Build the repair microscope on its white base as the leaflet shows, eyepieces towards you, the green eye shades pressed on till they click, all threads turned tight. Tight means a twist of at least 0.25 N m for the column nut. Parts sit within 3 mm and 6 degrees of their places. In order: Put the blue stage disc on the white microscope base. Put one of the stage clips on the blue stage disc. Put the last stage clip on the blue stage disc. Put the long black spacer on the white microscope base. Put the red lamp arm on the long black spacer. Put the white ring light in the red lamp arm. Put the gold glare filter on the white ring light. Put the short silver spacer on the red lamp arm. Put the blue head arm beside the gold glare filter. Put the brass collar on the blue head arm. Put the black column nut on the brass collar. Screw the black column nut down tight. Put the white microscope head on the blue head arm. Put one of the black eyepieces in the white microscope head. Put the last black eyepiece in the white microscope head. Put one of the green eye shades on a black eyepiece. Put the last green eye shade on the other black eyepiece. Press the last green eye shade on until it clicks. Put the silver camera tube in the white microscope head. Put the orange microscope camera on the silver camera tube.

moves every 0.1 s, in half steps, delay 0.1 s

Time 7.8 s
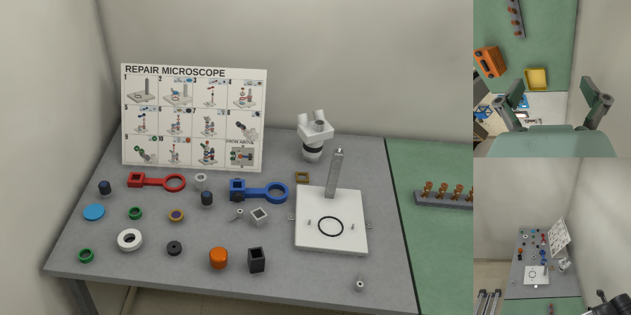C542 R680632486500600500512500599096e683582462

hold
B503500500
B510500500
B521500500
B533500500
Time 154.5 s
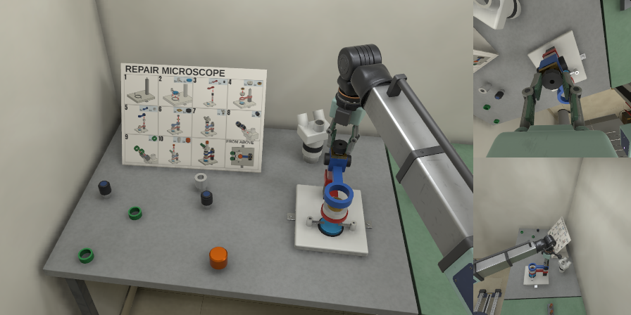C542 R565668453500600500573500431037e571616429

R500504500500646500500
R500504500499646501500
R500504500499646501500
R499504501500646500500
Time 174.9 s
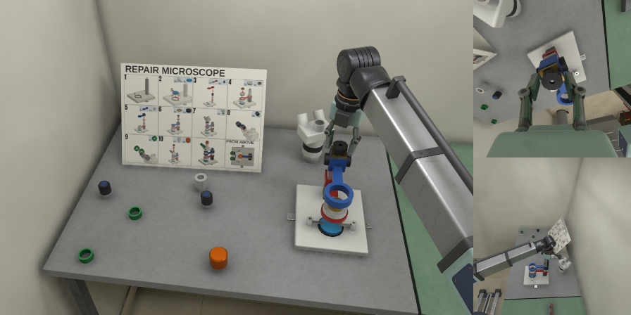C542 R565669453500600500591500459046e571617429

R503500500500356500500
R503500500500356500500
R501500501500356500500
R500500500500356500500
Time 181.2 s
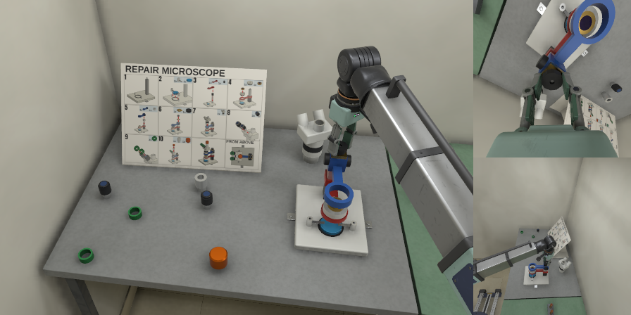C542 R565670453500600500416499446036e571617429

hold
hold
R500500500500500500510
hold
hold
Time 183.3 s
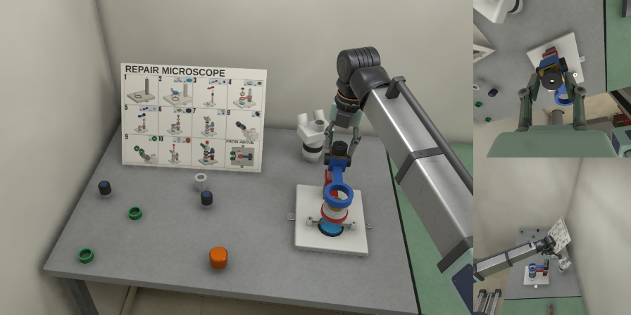C542 R565670453500600500597500474047e571617429

R501500501500360500500
R501500501500360500500
R500500500500358500500
R500500500500358500500
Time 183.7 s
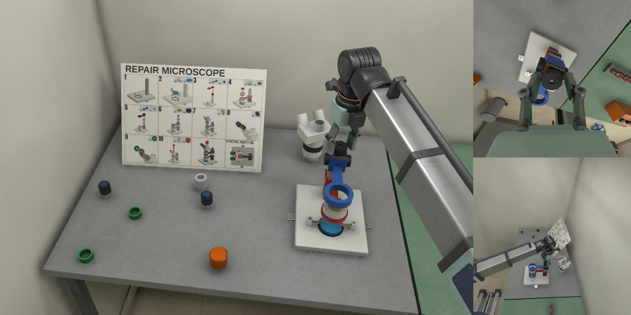C542 R565670453500600500591500542047e571617429

R500500500500358500500
R500500503500360500500
R500500503500360500500
R500500500500358500500
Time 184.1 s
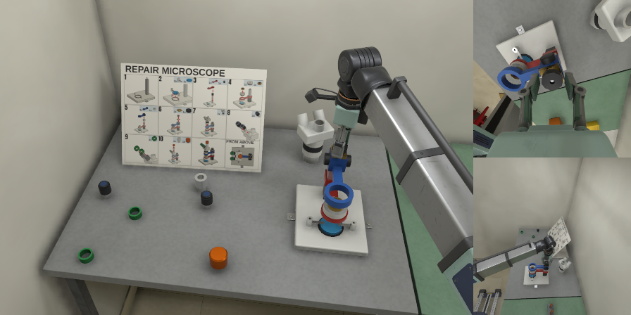C542 R565670453500600500533500594047e571617429

R500500500500358500500
R500500500500374500500
R500500500500416500500
hold
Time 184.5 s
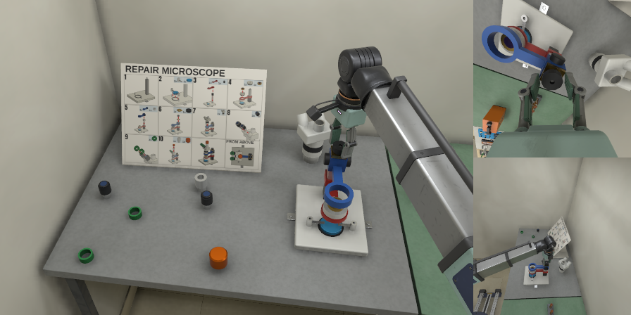C542 R565670453500600500450500587047e572617429

R500500500
hold
hold
R500500500500500500460
R500500500500500500460
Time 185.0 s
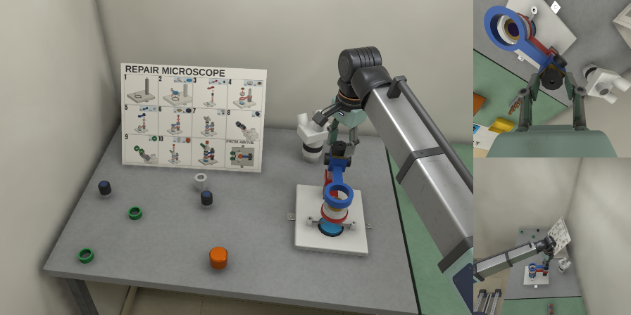C542 R565670453500600500441500581047e572617429

R500500500500500500460
hold
R500500500500500500490
R500500500500500500490
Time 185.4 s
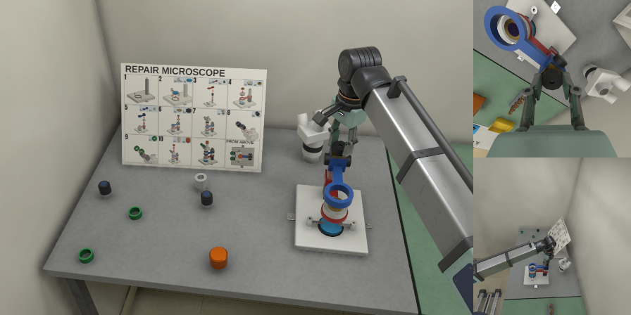C542 R565670453500600500441500581036e572617429

R500500500500504500490
R500500500500538500500
R500500500500582500500
R500500500500620500500
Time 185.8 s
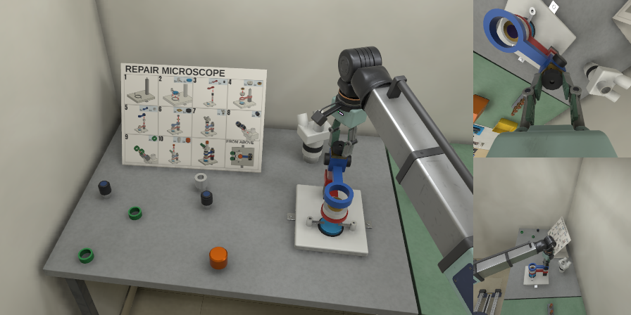C542 R565670453500600500449500586036e572617429

R500500500500638500500
R500500500500642500500
R499500499500644500500
R499500499500644500500
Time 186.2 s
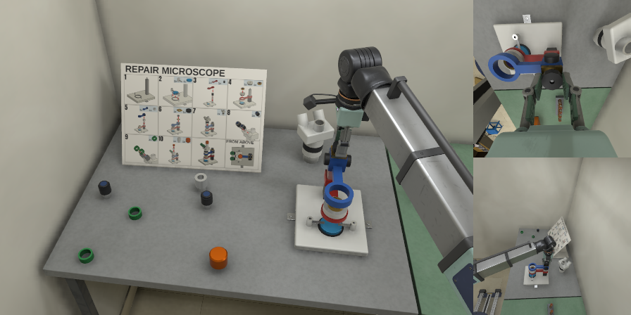C542 R565670453500600500521500598036e572617429

R500500500500644500500
R500500500500626500500
R500500500500602500500
R500500500500582500500
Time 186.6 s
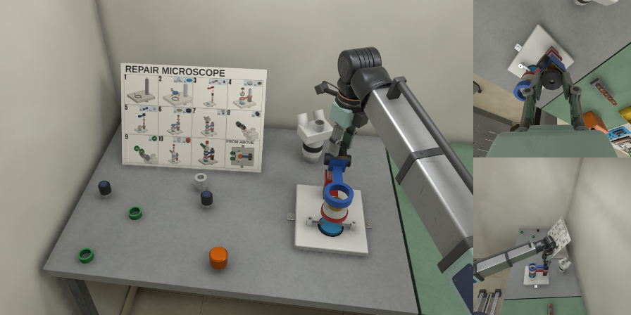C542 R565670453500600500583500555036e571617429

R500500500500572500500
R500500500500568500500
R500500500500568500500
R500500500500568500500
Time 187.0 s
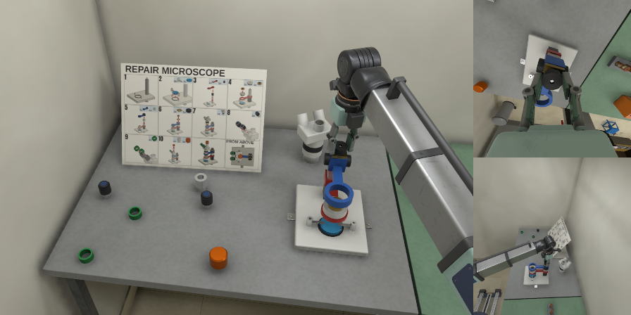C542 R565670453500600500599500517036e571617429

R500500500500568500500
R500500500500566500500
R500500500500566500500
R500500500500566500500
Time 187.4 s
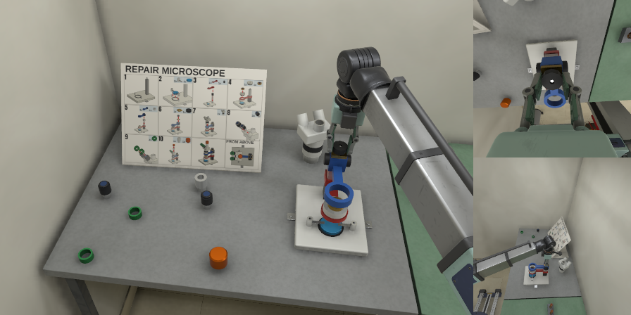C542 R565670453500600500598500479036e571617429

R500500500500568500500
R500500500500558500500
R500500500500544500500
R500500500500532500500
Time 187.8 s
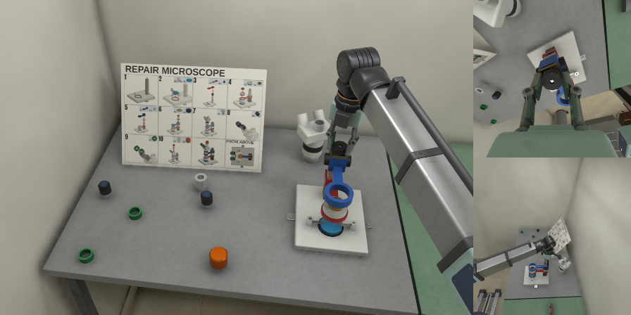C542 R565670453501600500585500447036e571617429

R500500500500526500500
R500500500500526500500
R500500500500496500500
R500500500500488500500
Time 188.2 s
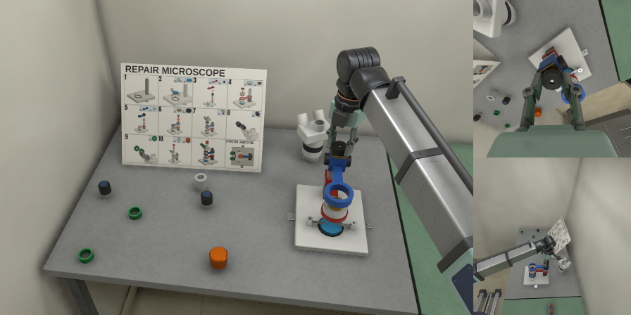C542 R565670453500600500577500436036e571617429

hold
hold
hold
R500500500500510500500
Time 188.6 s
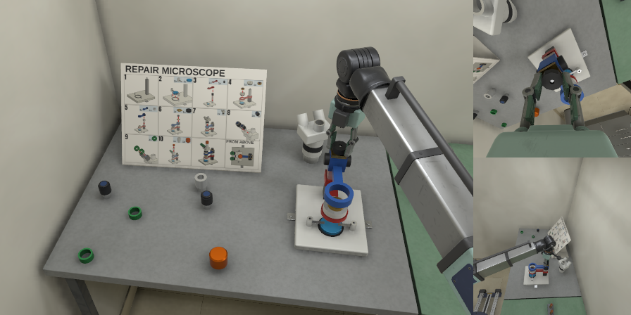C542 R565670453501600500580500440036e571617429

R500498500500524500500
R500498500500536500500
R500498500500544500500
R500498500500546500500
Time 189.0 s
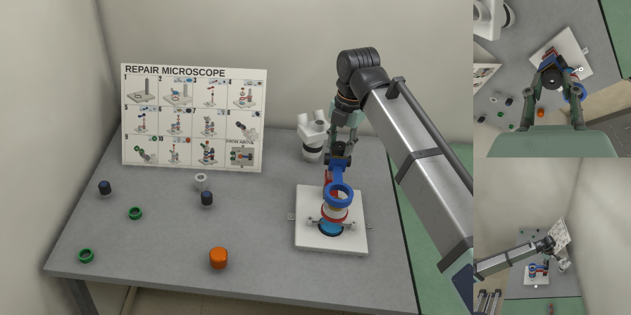C542 R565670453500600500573500432036e571617429

R500498500500544500500
R500498500500532500500
R500498500500520500500
hold
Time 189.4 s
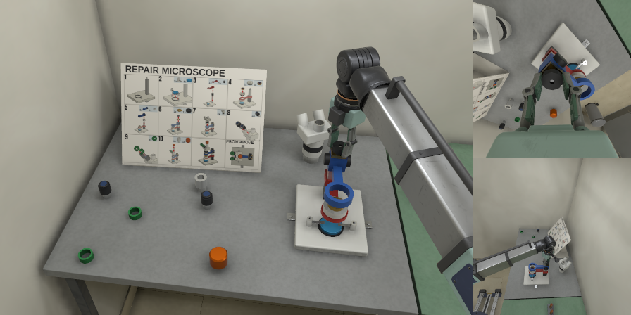C542 R565670453500600500558500419036e571617429

hold
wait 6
R500496500500504500510
hold
hold
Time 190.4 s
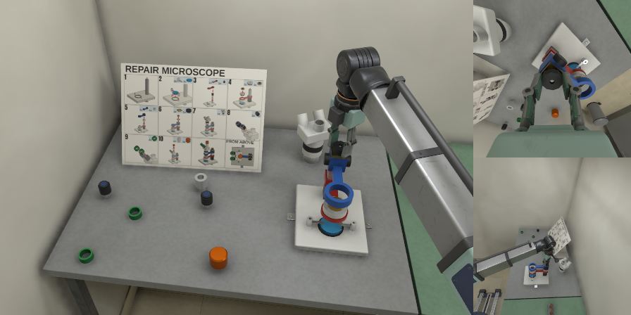C542 R565670453500600500557500418036e571617429

hold
hold
hold
hold
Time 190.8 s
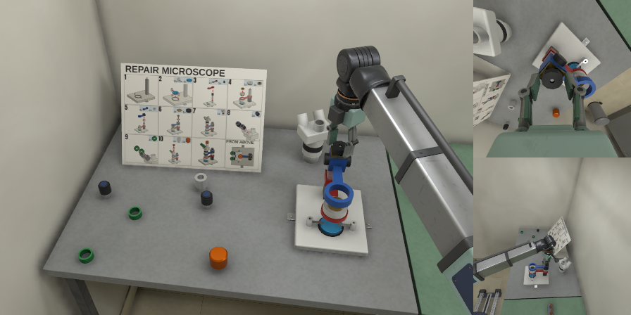C542 R565669453500600500555500417046e571617429

hold
hold
hold
R500502500
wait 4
R500476500500496500540
R500452500500490500540
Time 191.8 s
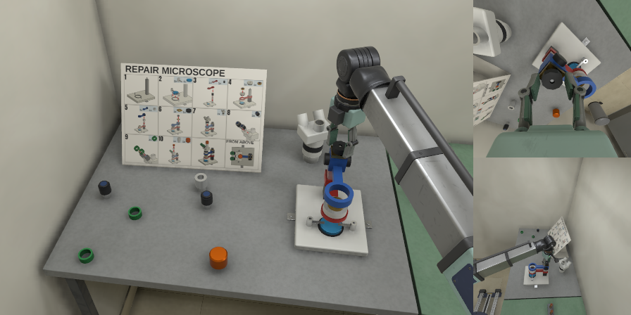C542 R565670453500600500555500417046e571617429

R500436503500480500540
R500440508500470500540
R495464530500458500521
R490492556500448500500
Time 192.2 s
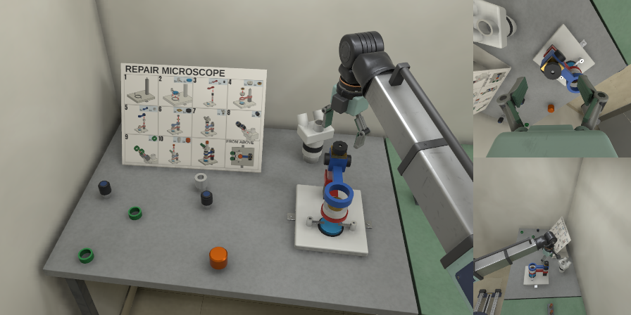C542 R565660453500600500565500424095e571610429

R485516586500432500500
R483530607500418500500
R482536617500408500500
R482538620500404500500
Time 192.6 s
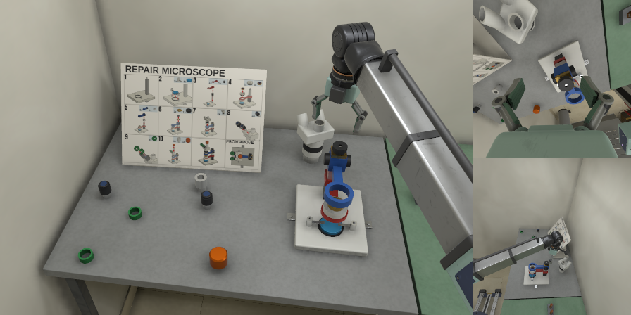C542 R563662467500600500589500454096e569610441

R479538620500402500500
R480542616500406500500
R482542603500416500500
R487544585500432500500
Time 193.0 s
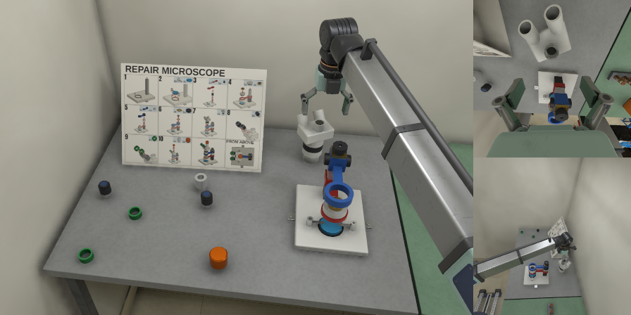C542 R559669487500600500600500507096e565615460

R492548555500448500500
R495548530501464501500
R498536510501478501500
hold
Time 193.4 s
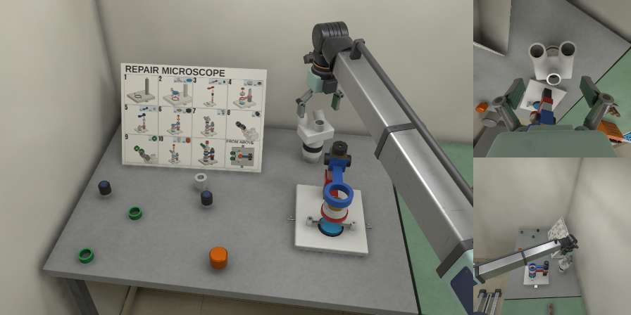C542 R558677496500600500593500536096e564622472

hold
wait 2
R500502500
hold
R500504500
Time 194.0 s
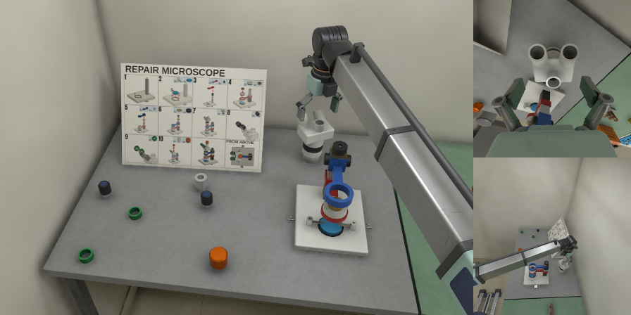C542 R558678496500600500592500538096e564624472

R500508500
R503522500500506500500
R506542500500510500500
R506560500
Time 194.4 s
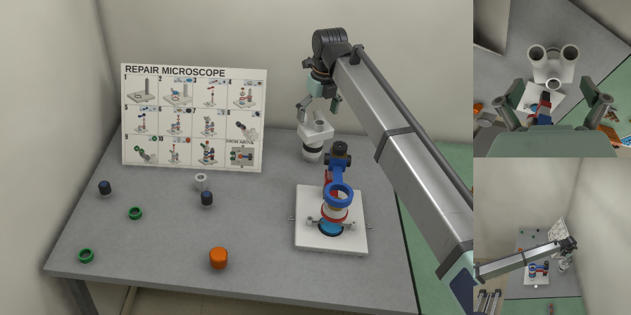C542 R558680496500600500593500537096e564625471

R503572500
R501570499
R500558500
R500538500
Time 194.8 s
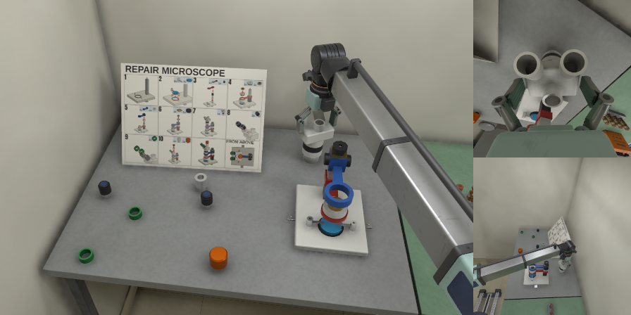C542 R558691496500600500594500534096e564634471

hold
hold
hold
R500500500500500500460
R500500500500500500460
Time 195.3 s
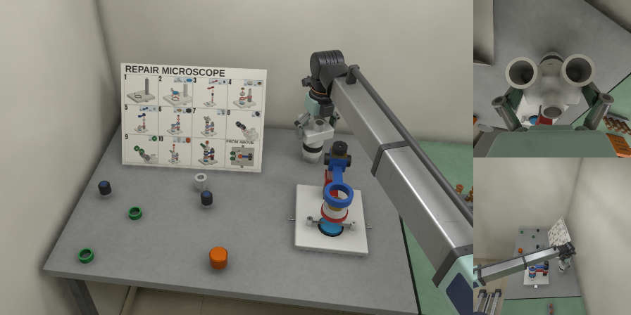C542 R558695496500600500594500534096e564639471

R500500500500500500460
R500500500500500500490
R500500500500500500490
R500500500500500500490
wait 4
R500474500500496500500
R499446499500488500500
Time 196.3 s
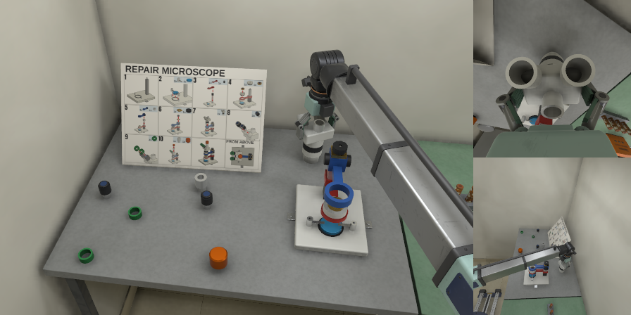C542 R558694496500600500594500534090e564638471

R489414488500468500500
R478396474500448500500
R463388458500426500500
R452384446501412499500
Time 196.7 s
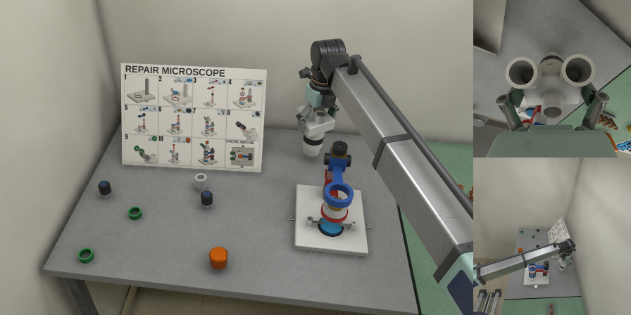C542 R556682494500600500586500551090e562626469

R448388436500404500500
R448394431500402500500
R452408424500402500500
R458420416500402500500
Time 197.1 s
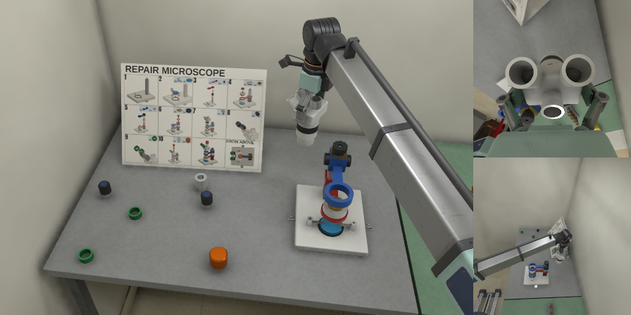C542 R549667485500600500553500585090e556614461

R468434403500402500500
R477450395500402500500
R489466387500402500500
R499480383500402500500
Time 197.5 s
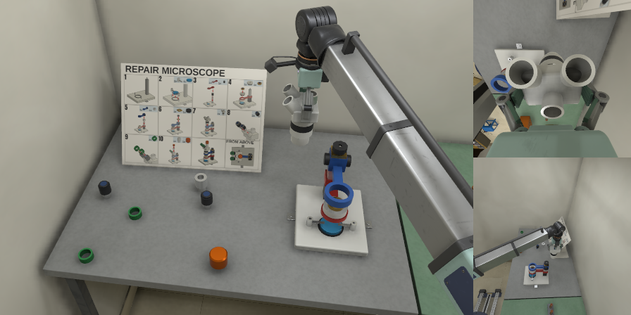C542 R543656470500600500500500600090e551604447

R510486380500402500500
R521488380499402499500
R537484382497402500500
R551480388497402500500
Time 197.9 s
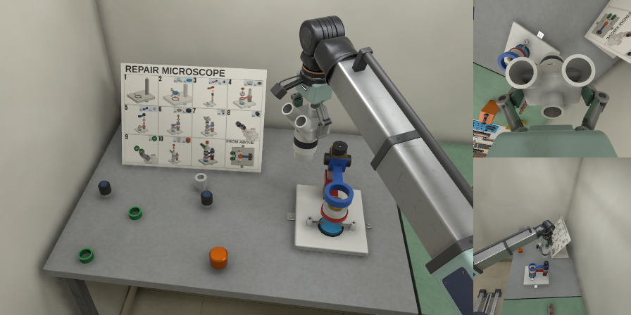C542 R544653451500600500447500585090e552603428

R568474397499406501500
R576474408500412500500
R573482425500426500500
R559496443500440500500
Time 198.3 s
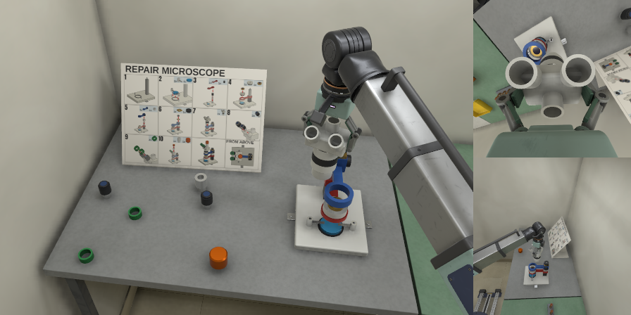C542 R555650432500600500408500540090e564600408

R538516464500456500500
R519532482500468500500
R507528493500480500500
hold
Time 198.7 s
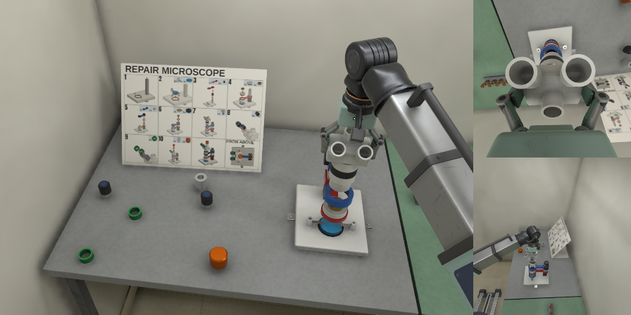C542 R561652426500600500402500517090e569603403

R500500500
hold
hold
R500498500
R501502501
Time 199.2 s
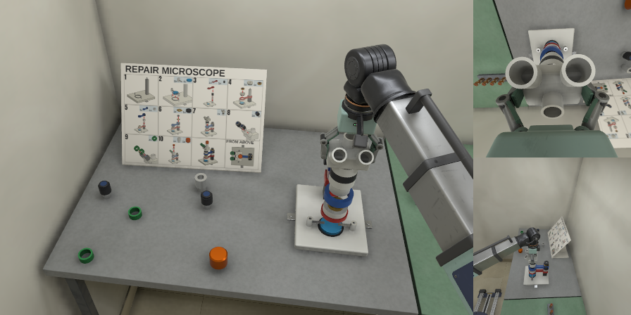C542 R561655426500600500401500513090e569605403

R501506501499500499500
R501508501
R501510499
R501510499
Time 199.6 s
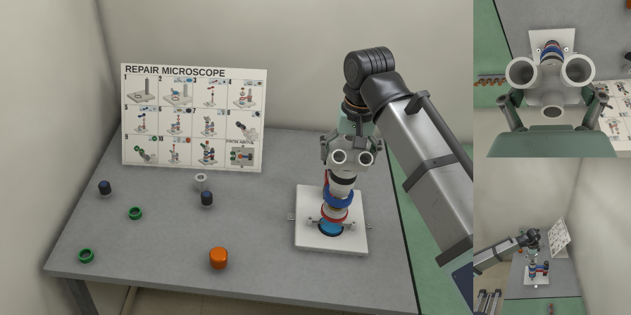C542 R561656426501600499401501513090e569606403

R501510499
R500508500
R500508500
R499508499
